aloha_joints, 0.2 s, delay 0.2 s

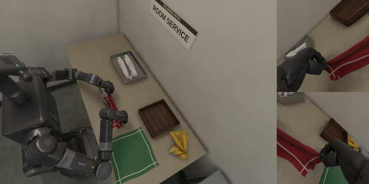R joints 41 31 -48 121 26 -99 55, 435 -124 895, -7 0 -100, 100 0 -7, 0, tips 17 45 122, 22 57 125, 4 53 123, -13 51 122, -28 53 109. L joints 40 31 -46 121 25 -99 54, 436 129 897, -7 0 -100, -100 0 7, 0, tips 17 -46 122, 20 -59 125, 4 -57 124, -12 -54 122, -27 -56 110. Torso joints 308. Base. Camera 292 -521 1875, 31 47 -82, 89 -45 8
[0.693, 0.547, -0.803, 2.108, 0.440, -1.734, 0.937, 0.00, 0.017, -0.046, 0.122, 0.020, -0.059, 0.125, 0.004, -0.057, 0.124, -0.012, -0.054, 0.122, -0.027, -0.056, 0.110, 0.709, 0.549, -0.831, 2.105, 0.446, -1.728, 0.956, 0.00, 0.017, 0.045, 0.122, 0.022, 0.057, 0.125, 0.004, 0.053, 0.123, -0.013, 0.051, 0.122, -0.028, 0.053, 0.109, 0.308, 0.000, 0.000, 0.000]

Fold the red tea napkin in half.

[0.738, 0.481, -0.806, 1.844, 0.505, -1.649, 0.837, 0.00, 0.019, -0.068, 0.110, 0.020, -0.043, 0.118, 0.004, -0.051, 0.121, -0.012, -0.054, 0.122, -0.027, -0.056, 0.110, 0.752, 0.484, -0.831, 1.843, 0.514, -1.644, 0.858, 0.00, 0.019, 0.069, 0.109, 0.020, 0.040, 0.118, 0.004, 0.049, 0.122, -0.013, 0.052, 0.122, -0.028, 0.053, 0.109, 0.308, 0.000, 0.000, 0.000]
